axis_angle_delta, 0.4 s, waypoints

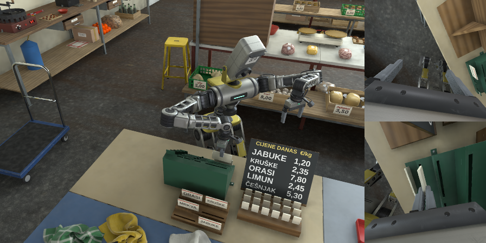R 310 -224 151, 1 0 -100, 67 -74 1, 5. L 358 188 297, 0 0 -100, 0 -100 0, 110. Base. Camera 1273 -933 1235, -73 35 -59, 44 90 0

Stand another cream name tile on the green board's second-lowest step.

right position: -0.1 0.3 -1.2; rotation: 0.27 -0.10 0.96 1.5; gripper: 0.0
left position: 0.0 0.0 0.0
base: 0.0 0.0 0.0
